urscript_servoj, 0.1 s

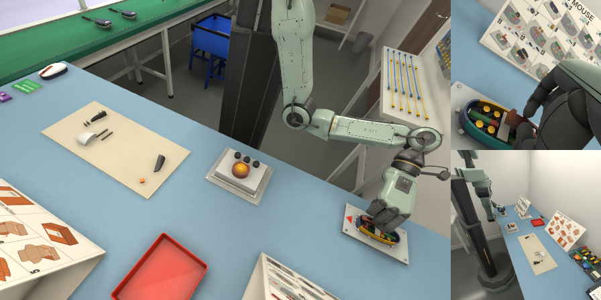R joints -60 18 92 -53 -102 76, 490 356 55, 22 -11 -97, 83 -51 24, 3, tips 23 40 129, 25 70 131, 8 54 78, -13 50 69. Torso joints 631. Base. Camera 746 -151 621, -64 6 -76, -4 99 11
servoj([-1.0434, 0.3066, 1.6041, -0.9185, -1.7832, 1.3344])
rq_move(249)
set_thumb([0.023, 0.040, 0.129])
set_index([0.025, 0.070, 0.131])
set_middle([0.008, 0.054, 0.078])
set_ring([-0.013, 0.050, 0.069])
set_torso([0.631])
set_base([0.000, 0.000, 0.0000])

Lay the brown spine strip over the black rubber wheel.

servoj([-1.0432, 0.3040, 1.5971, -0.9163, -1.7769, 1.3434])
rq_move(255)
set_thumb([0.023, 0.045, 0.127])
set_index([0.025, 0.066, 0.129])
set_middle([0.008, 0.053, 0.078])
set_ring([-0.013, 0.050, 0.070])
set_base([0.000, 0.000, -0.0005])
